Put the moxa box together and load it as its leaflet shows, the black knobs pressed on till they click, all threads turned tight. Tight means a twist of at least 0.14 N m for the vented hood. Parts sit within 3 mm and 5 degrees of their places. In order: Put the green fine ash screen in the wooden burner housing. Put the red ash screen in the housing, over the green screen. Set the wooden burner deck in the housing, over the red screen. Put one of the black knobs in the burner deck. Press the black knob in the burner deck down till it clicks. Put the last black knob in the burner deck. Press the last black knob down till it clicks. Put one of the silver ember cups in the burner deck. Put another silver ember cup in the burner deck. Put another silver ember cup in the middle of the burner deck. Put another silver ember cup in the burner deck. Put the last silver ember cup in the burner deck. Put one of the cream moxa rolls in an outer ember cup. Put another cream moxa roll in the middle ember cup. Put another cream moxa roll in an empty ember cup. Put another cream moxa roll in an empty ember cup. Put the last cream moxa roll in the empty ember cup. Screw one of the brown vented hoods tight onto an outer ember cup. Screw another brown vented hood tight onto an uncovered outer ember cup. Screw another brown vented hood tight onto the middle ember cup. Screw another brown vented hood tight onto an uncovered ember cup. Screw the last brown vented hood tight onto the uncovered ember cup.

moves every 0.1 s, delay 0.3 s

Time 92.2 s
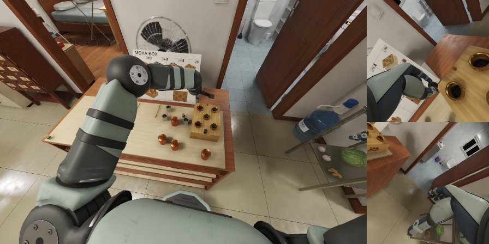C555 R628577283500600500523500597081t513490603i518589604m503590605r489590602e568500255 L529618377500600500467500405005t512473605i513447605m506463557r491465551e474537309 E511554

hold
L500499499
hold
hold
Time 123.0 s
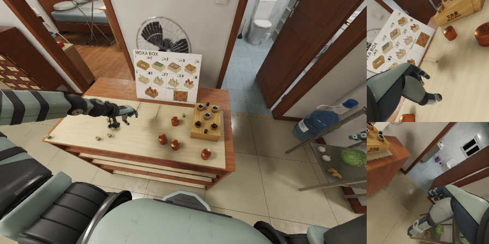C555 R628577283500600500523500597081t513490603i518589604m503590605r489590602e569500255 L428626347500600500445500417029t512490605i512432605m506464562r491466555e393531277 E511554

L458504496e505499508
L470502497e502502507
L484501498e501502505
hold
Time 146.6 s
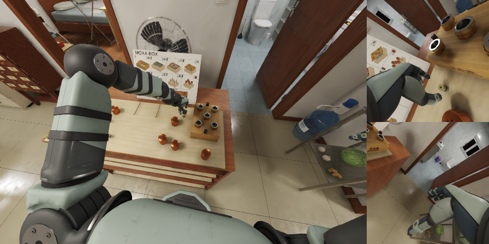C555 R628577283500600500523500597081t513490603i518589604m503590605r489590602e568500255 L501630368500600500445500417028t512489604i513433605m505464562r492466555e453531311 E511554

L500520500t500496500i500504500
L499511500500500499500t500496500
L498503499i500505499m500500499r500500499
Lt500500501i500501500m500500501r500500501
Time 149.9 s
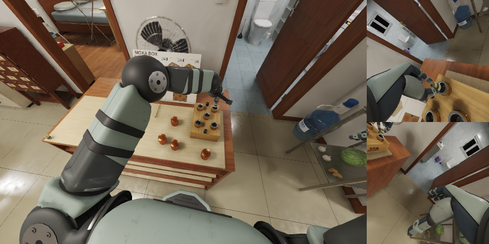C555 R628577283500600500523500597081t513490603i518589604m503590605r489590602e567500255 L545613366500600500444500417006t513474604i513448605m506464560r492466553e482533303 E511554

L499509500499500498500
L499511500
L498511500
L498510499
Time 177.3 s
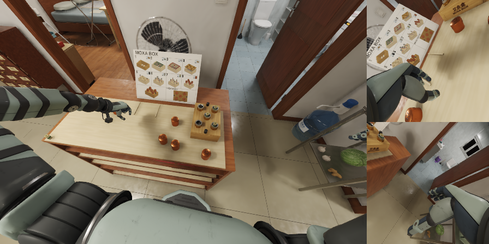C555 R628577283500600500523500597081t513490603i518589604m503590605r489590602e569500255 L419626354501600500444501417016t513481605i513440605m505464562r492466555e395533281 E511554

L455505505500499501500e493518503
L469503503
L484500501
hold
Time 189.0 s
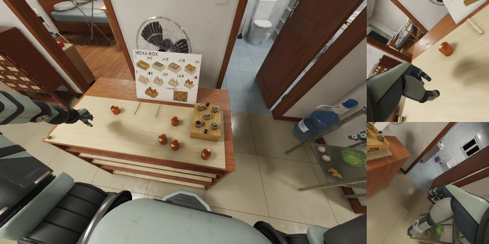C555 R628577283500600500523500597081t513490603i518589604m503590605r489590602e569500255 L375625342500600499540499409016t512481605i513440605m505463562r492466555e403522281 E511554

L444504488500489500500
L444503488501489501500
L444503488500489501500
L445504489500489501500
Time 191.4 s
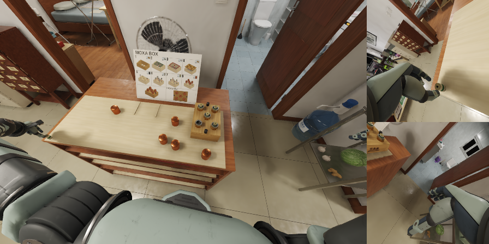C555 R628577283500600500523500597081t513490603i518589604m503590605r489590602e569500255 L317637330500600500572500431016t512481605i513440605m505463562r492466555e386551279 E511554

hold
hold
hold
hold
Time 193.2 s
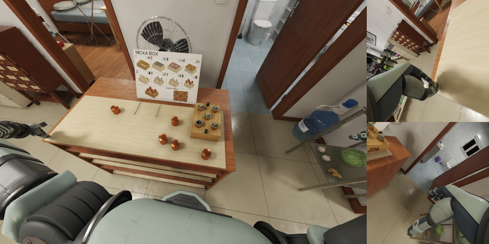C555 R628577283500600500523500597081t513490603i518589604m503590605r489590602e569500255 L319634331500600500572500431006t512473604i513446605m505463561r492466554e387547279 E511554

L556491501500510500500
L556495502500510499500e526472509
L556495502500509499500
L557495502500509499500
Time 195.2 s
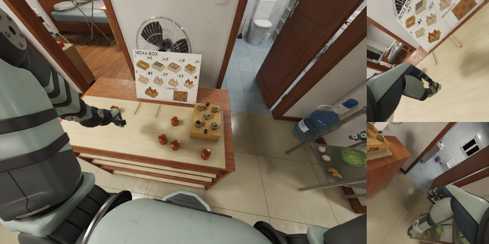C555 R628577283500600500523500597081t513490603i518589604m503590605r489590602e568500255 L431617336500600499513500401005t512473604i513447606m505463559r492466553e449505287 E511554

L556495502500510499500e534500488
L556495502500510499500e525499488
L556496501500510499500e512498491
L556495502500509499500e501498495
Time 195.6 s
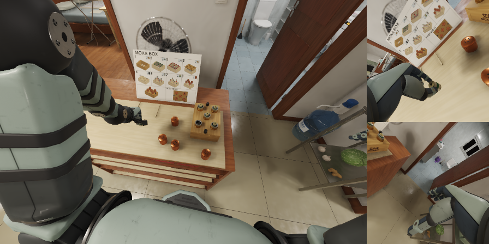C555 R628577283500600500523500597081t513490603i518589604m503590605r489590602e568500255 L454615337499600499499499400005t512473604i513447606m505463559r492466553e466505283 E511554

L556495502500509500500e498499500
L555494502501510500500e500502503
L555495502501510499500e504504506
L555495502500510499500e505507509
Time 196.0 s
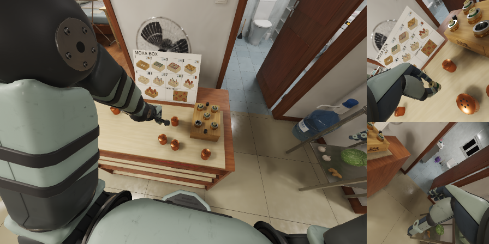C555 R628577283500600500523500597081t513490603i518589604m503590605r489590602e568500255 L478613339500600499485499401005t512473604i513447606m505463559r492466553e469504280 E511554

L555496502500510500500e506509513
L555497502500510500500e510512513
L547498501500508500500e512512511
L536500500500506500500e508511512
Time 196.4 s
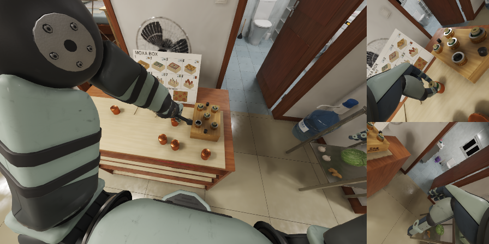C555 R628577283500600500523500597081t513490603i518589604m503590605r489590602e568500255 L502612340500600500471500404005t512473604i513447606m505463559r492466553e471506283 E511554

L522500500501504499500e503508511
Le500505506
hold
L498499499
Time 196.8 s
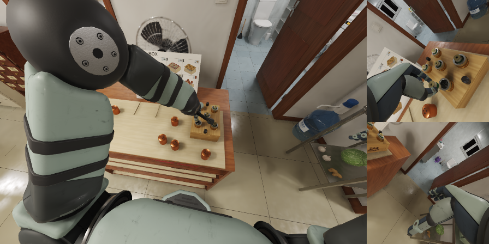C555 R628577283500600500523500597081t513490603i518589604m503590605r489590602e568500255 L520612340499600499461499408005t512473604i513447606m505463559r492466553e474511287 E511554

L499499499500500500500
hold
hold
hold
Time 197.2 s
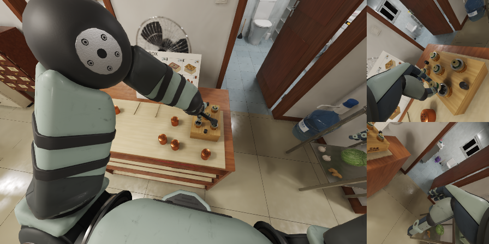C555 R628577283500600500523500597081t513490603i518589604m503590605r489590602e568500255 L521611341500600500460500408005t512473604i513447606m505463559r492466553e474511287 E511554

hold
L497500499
L496500500
hold
hold
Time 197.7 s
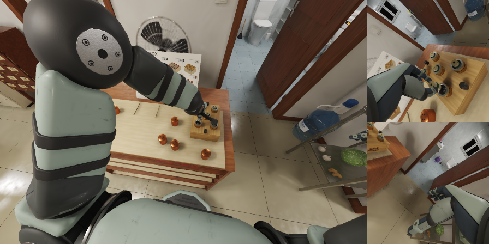C555 R628577283500600500523500597081t513490603i518589604m503590605r489590602e568500255 L521611341500600500460500408005t512473604i513447606m505463559r492466553e474511287 E511554

hold
L499502498502500499500
L498504498504500498500
L497507498505500498500
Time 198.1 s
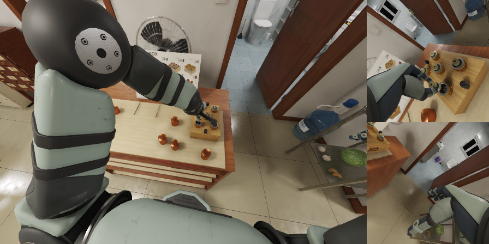C555 R628577283500600500523500597081t513490603i518589604m503590605r489590602e568500255 L520611341500600500460500408005t512473604i513447606m505463559r492466553e473511288 E511554

L496509499504500498500
L497511499503500498500
L498512499
L499513499
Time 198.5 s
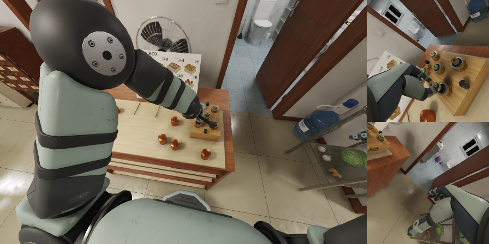C555 R628577283500600500523500597081t513490603i518589604m503590605r489590602e568500255 L520614341502600506460506408005t512473604i513447606m505463559r492466553e475512288 E511554

L499512499e501510512
L499507499e498507510
hold
hold
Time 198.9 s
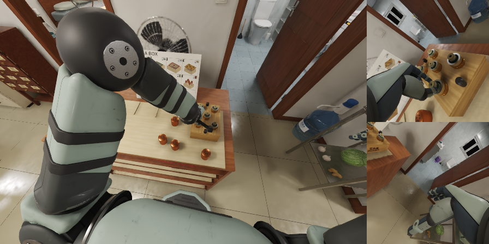C555 R628577283500600500523500597081t513490603i518589604m503590605r489590602e568500255 L520620341503600507460508409005t512473604i513447606m505463559r492466553e476515292 E511554

hold
hold
hold
L499500500
hold
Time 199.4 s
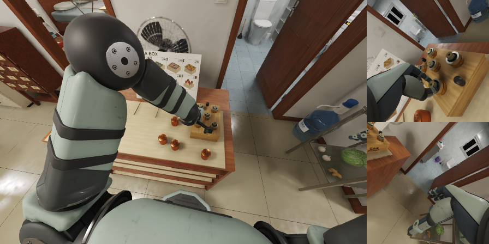C555 R628577283500600500523500597081t513490603i518589604m503590605r489590602e568500255 L520620341503600507460508409005t512473604i513447606m505463559r492466553e476516293 E511554

hold
L499500499
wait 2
Lt501499500i500501500
L499499499t501500500i500501500
Lt500501500i500499500
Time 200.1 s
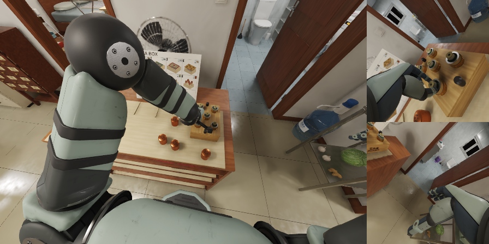C555 R628577283500600500523500597081t513490603i518589604m503590605r489590602e568500255 L520620341503600507460508409005t512473604i513446606m505463559r492466553e476516293 E511554

hold
Lt500501500i500499500
Lt500502500i500498500
Lt500505500i500495500
L499497499t500509500i500492500m500500502r500500501
L498488500t500511500i500490499r500500502
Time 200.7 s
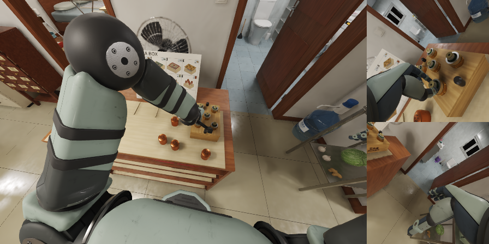C555 R628577283500600500523500597081t513490603i518589604m503590605r489590602e568500255 L520620341503600507460508409008t512475604i513445606m505463559r492466553e476516292 E511554

L494480501499499500500t500512500i500490499
L477483506496497502500t501511500i500490500m500500501
L459493512493495503500m500500501
L449502515494494502500t500504500m500500501
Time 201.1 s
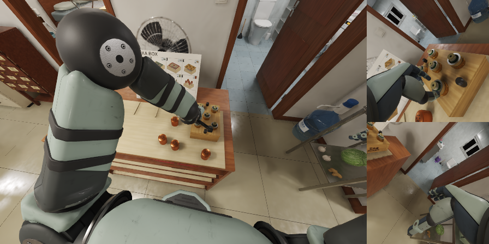C555 R628577283500600500523500597081t513490603i518589604m503590605r489590602e568500255 L519616341503600507461507408025t512486604i513434605m505463561r492466555e473513291 E511554

L446506516498494501500t500502500
L445506515500494501500
L445506514500494500500
L446506514500494500500
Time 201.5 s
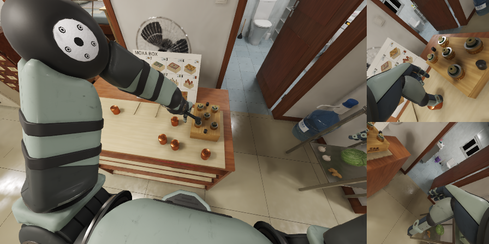C555 R628577283500600500523500597081t513490603i518589604m503590605r489590602e568500255 L501616346500600500468500405035t513493604i513428606m505463562r492466555e461511293 E511554

L446506515500493500500
L446506516500493500500
L446506515500494500500
L446506514500494500500
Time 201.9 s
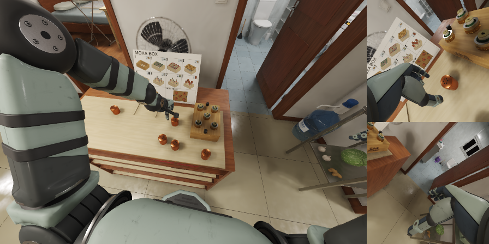C555 R628577283500600500523500597081t513490603i518589604m503590605r489590602e568500255 L476619354500600500478500402036t513494604i513428606m505463562r492466555e447513296 E511554

L446505514500494500500
L446505515500493501500
L446506515500493501500
L447506515500494500500
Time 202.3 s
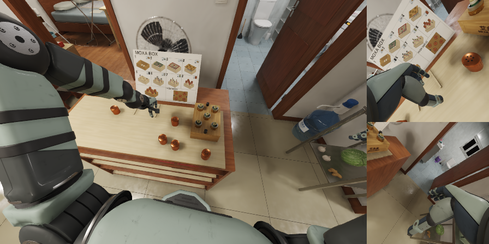C555 R628577283500600500523500597081t513490603i518589604m503590605r489590602e568500255 L456621359500600499485499401036t513494604i513428606m505463562r492466555e433516297 E511554

L447506515501494500500
L446506514501494500500
L447506514500494500500
L447505514500493500500
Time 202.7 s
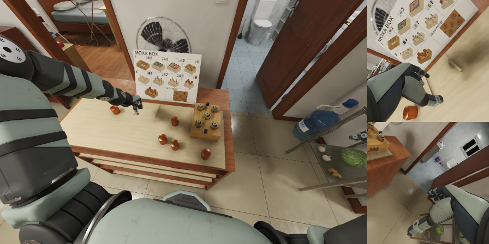C555 R628577283500600500523500597081t513490603i518589604m503590605r489590602e568500255 L434624366500600500494500400036t513494604i513428606m505463562r492466555e422521297 E511554

L448505515500493500500e480520502
L448505514500494500500
L450505513501494500500
L461505510501495501500
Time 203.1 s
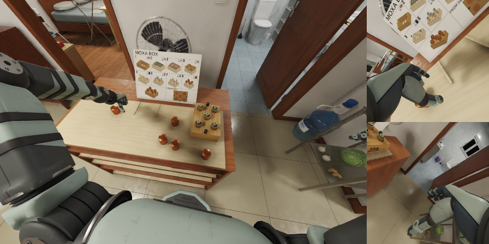C555 R628577283500600500523500597081t513490603i518589604m503590605r489590602e569500255 L412626372500600499504499400036t513494604i513428606m505463562r492466555e414528297 E511554

L474504507500496501500
L487502503500498500500
hold
hold
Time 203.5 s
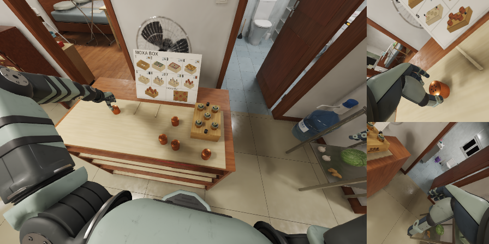C555 R628577283500600500523500597081t513490603i518589604m503590605r489590602e569500255 L396629377500600499511499401036t513494604i513428606m505463562r492466555e409535299 E511554

hold
hold
hold
L502498499
hold
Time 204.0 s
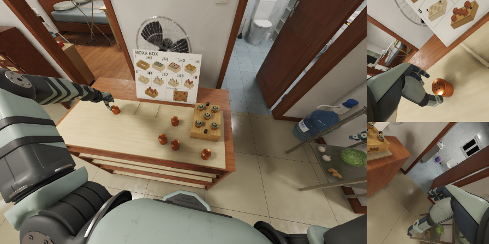C555 R628577283500600500523500597081t513490603i518589604m503590605r489590602e569500255 L394629378500600500511500401036t513494604i513428606m505463562r492466555e408536299 E511554

hold
hold
L500507499
L500515499
L500518499
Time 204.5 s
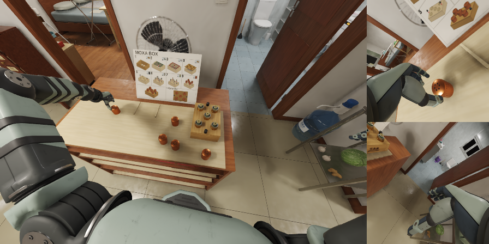C555 R628577283500600500523500597081t513490603i518589604m503590605r489590602e569500255 L395629378500600500511500401036t513494604i513428606m505463562r492466555e409536299 E511554

L500515500
L500509499
hold
hold
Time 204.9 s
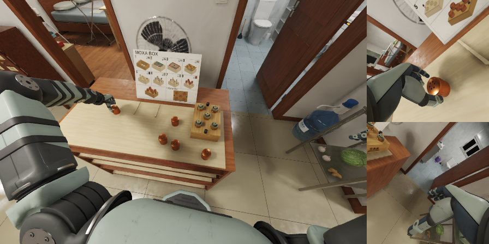C555 R628577283500600500523500597081t513490603i518589604m503590605r489590602e569500255 L395635378500600499511499401036t513494604i513428606m505463562r492466555e408540301 E511554

hold
Lt500498500i500501500
Lt500494500i500504500
hold
Lt500495500i500504500
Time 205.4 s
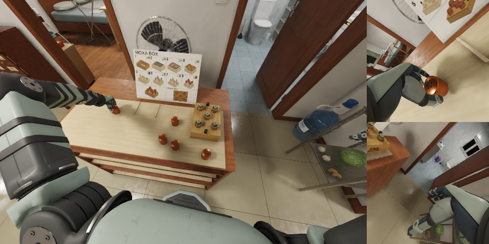C555 R628577283500600500523500597081t513490603i518589604m503590605r489590602e569500255 L395636378500600500511500401035t513494604i513428606m505463562r492466555e408541301 E511554

Lt500496500i500504500
Li500505500
Lt499500500i500505500
Lt500498500i500503500
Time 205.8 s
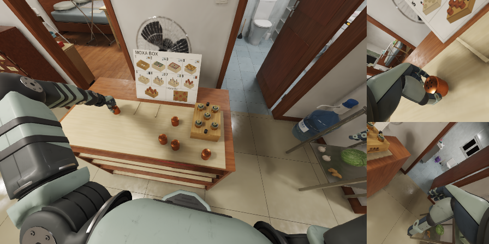C555 R628577283500600500523500597081t513490603i518589604m503590605r489590602e569500255 L395636378500600500511500401027t513488604i513433606m505463562r492466555e408541301 E511554

L501497499t500494499i500505499m500500498r500500498
L501486499m500500497
L501472499t501492499i501506499r500500497
L501457498m500500497
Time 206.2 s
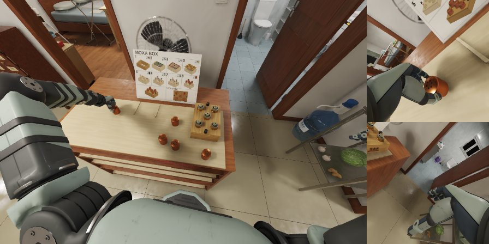C555 R628577283500600500523500597081t513490603i518589604m503590605r489590602e569500255 L395636378500600500511500401026t513488604i513435606m505463562r492466555e408540301 E511554

L501446498t500494500r500500498
L501442498m500500497r500499498
L500444498
L500455499
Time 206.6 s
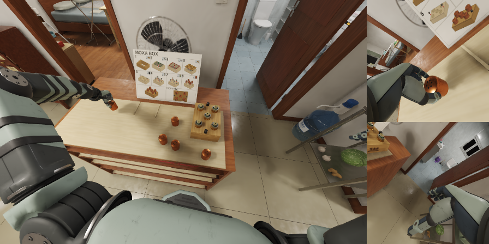C555 R628577283500600500523500597081t513490603i518589604m503590605r489590602e569500255 L395620378500600500511500401025t513487604i513435605m505463558r492466552e410531296 E511554

L500468500
L500483499
hold
hold
